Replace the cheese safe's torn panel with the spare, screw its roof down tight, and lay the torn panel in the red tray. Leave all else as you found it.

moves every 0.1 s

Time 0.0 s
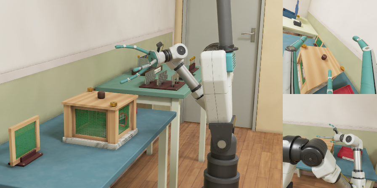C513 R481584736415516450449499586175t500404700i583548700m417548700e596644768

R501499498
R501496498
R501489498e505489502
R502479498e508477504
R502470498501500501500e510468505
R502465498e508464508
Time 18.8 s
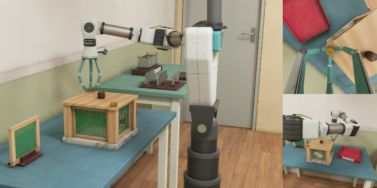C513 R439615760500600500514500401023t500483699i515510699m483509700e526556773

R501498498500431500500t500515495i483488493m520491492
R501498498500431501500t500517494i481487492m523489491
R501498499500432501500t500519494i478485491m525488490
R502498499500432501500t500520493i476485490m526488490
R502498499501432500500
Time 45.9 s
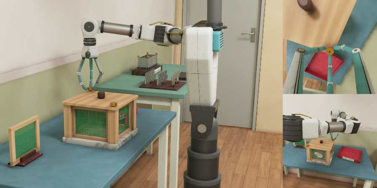C513 R439615760500600500417500556032t500476699i520510700m482511699e527551774

R501498499500553501500i502502500m497501500
R501498499500533501500t500499500m497501500
Rm497501500
R500498498500505500500
hold
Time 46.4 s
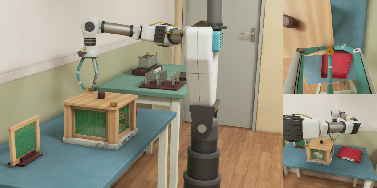C513 R439614760500600500445500583037t500476699i522512700m479513699e527552774

hold
R501499499
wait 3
R501499499
hold
hold
R501498499500499500500t500504501i495498500m504498501
R501498499500498500500
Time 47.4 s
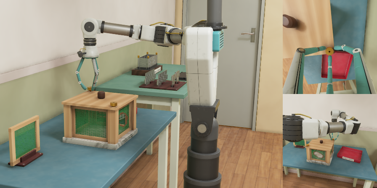C513 R439615761500600500445500583033t500478700i520511700m480512700e527552774

R501498499500496500500t500504500i495497500m504497500
R501498498500494500500t500506500i495497500m505496500
R501499498501487500500t500506500i495497500m505496500
R501499498501480500500t500501500i499499500m501499500
R501499499500471500500t500510496i487491495m513492495
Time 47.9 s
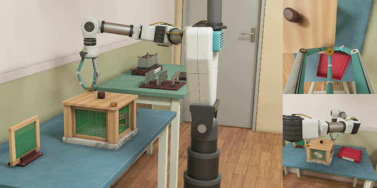C513 R439614760500600500431500572026t500480700i516510701m484509701e527552774

R501499499500465500500t500520492i474484488m526485488
R501499499500462500500t500529488i465479482m535480482
R501498498500463500500m533480483
R501496498500473500500t500526489m532479483
R501494499i466478482m532478483
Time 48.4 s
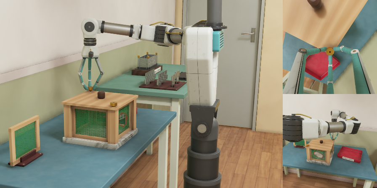C513 R439614760500600500405500532022t500483698i515510699m486510699e527552774

Rt500525490
Rt500521493i471481486m527481487
Rm527481486
hold
hold
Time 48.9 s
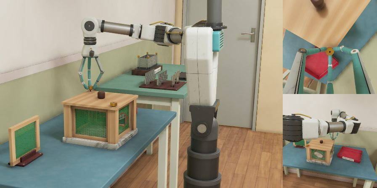C513 R439614761500600500405500530022t500482698i515510699m486509699e527551774

Rt500519494i476483489m523484489
Rt500518494
R501498498
Ri476484489m522484490
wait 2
R501494498
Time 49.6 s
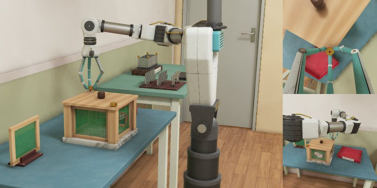C513 R439614760500600500405500530022t500482698i515509699m486509699e527551774

R501489498
R501481498500501500500
R504474499500503500500
R513468501500507500500
R526468504500512500500t500520493i475483488m524483488
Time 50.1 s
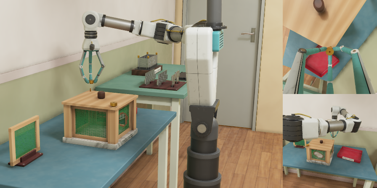C513 R441605761500600500406500535022t500482699i515509699m486509699e527548774

R543482508500516500500t500523492i472481486m527481486
R555501510500518500500t500525491i469479484m530479484
R561519511500519500500t500527490i467478483m531478483
R561530511500519499500
R558534510500519499500
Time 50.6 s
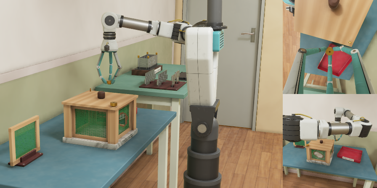C513 R464609765500600500419499558022t500482698i515509699m486509699e548549781

R557537510500519499500
R557538509500519500500
R557539510500519500500
R556540509500520500500
R553542509499520500500
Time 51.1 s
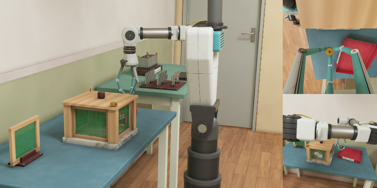C513 R487626770500600501438499579022t500482698i515509699m486509699e573549782

R550545509499519500500
R545547508500518500500
R538546506500517500500
R530544504500515500500
R521540503500513500500
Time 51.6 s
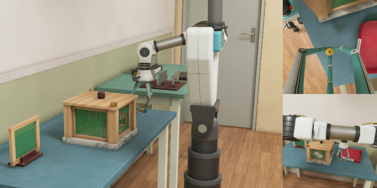C513 R504646773500600500460500592022t500482698i515509699m486509699e588546780

R513535502500511500500
R507527500500509500500
R504519499500506500500t500526491i468477483m531477484
R502511499
hold
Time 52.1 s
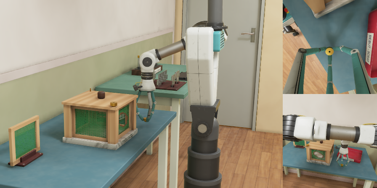C513 R506656774500600500469500595022t500481699i515508699m486508699e588547780

hold
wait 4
R499498499
hold
hold
Rm530477483
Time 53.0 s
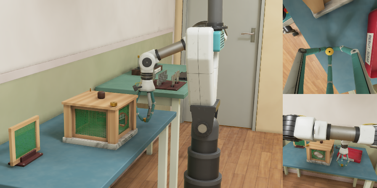C513 R506656774500600500469500595022t500481699i515508699m486508699e587547780

hold
hold
R501504498
R501510497
R501513497
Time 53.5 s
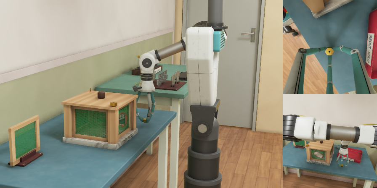C513 R506658774500600500469500595022t500481699i514508699m486508699e587548780

R501511498
R501508498
R501505498
hold
hold
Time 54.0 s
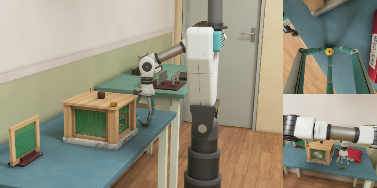C513 R506662773500600500469500595022t500481699i514508699m486508699e586549780

Rt500527490i469477483
hold
hold
Rt500514496i484488493m516488493
R500497499t500501500i499500500m500500501
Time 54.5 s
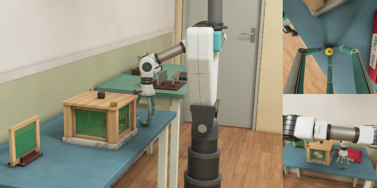C513 R506662773500600500469500595023t500480699i515508699m486508699e586549780

Rt500499500i501501500m499500500
R500495499t500499500i501501500m499501500
R501491499t500498499i501501499m499501499
R501485498500501500500t500498500i502501500m498501500
R501473498500504500500t500491500i508505500m491505500
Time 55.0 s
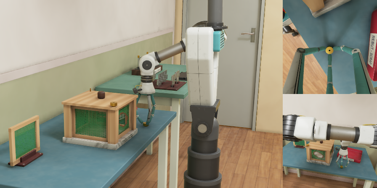C513 R506659773500600500470500595030t500477699i518510699m483510699e586548780

R500461498500507500500t500492500
R500447497500512500500t500495500i506504500
R499438494500516500500
R497433489500519500500m499501500
R495432485500521500500e507496499
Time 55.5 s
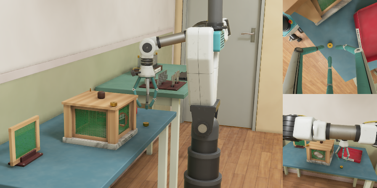C513 R505636771499600500490500599046t500470699i525515699m475514699e592543779

R493433480500521499500
R491435475500521499500
R488438467500521500500
R485444460500521500500
R482451453500521500500e465505508
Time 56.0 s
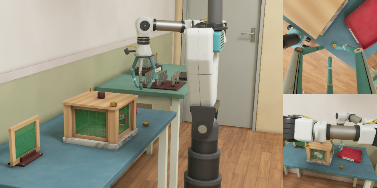C513 R500610759499600500521500598046t500470699i525515699m474515699e588544780

R479459447500521499500e456505508
R477468442500522499500e448502507
R476476438500522500500e442503503
R475483436500522500500
R475489435500521500500
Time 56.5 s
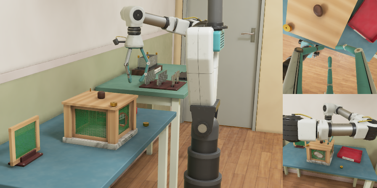C513 R490599735500600501550500587046t500470699i525515699m474515699e564546782

R475493434500521500500
R475495434500521500500
R475495434500522500500e431501482
R475496435499521500500e436497479
R477497440499520501500e444490477
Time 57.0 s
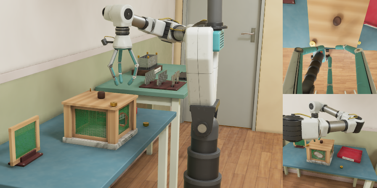C513 R478597708500600500574499568046t500470699i525515699m474515699e533547776

R480499445500518501500e450488476
R483501454500515501500e460491479
R486505462500512500500
R491509474499509500500
R495511485499506500500
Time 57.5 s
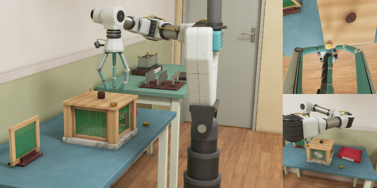C513 R472599691501600500585499552046t500470699i525515699m474515699e514544767

R499511493
R500508497
R500505498
hold
hold
